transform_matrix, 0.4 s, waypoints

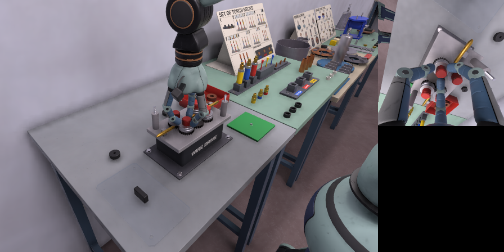R 405 120 130, 0 0 -100, 100 0 0, 29, tips 0 -22 146, 20 11 146, -20 11 145. Base. Camera 68 484 467, 54 -60 -59, -73 -68 3
matrix: 0.005 1.000 0.004 0.405 1.000 -0.005 0.002 0.120 0.002 0.004 -1.000 0.130; gripper: 0.029; thumb: 0.000 -0.022 0.146; index: 0.020 0.011 0.146; middle: -0.020 0.011 0.145
base: 0.000 0.000 0.000

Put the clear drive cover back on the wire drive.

matrix: 0.376 0.927 0.006 0.400 0.927 -0.376 0.000 0.147 0.003 0.006 -1.000 0.162; gripper: 0.037; thumb: 0.000 -0.027 0.147; index: 0.023 0.013 0.147; middle: -0.023 0.013 0.146
